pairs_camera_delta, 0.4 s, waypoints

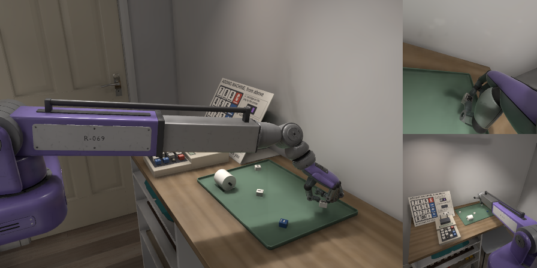R 351 203 934, 1 96 27, 95 8 -31, 0, tips 18 32 104, 18 62 104, 7 33 77, -8 29 71, -16 30 61. Base. Camera 558, -4 -94 -34

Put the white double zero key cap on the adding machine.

position x=-95 y=-66 z=+45 rotation rx=+1.1 ry=-21.1 rz=-8.2 thumb thumb_x=+0 thumb_y=+3 thumb_z=-2 index index_x=+1 index_y=-6 index_z=-3 middle middle_x=+0 middle_y=-1 middle_z=-5 ring ring_x=+0 ring_y=-1 ring_z=-5 little little_x=+0 little_y=+1 little_z=-3
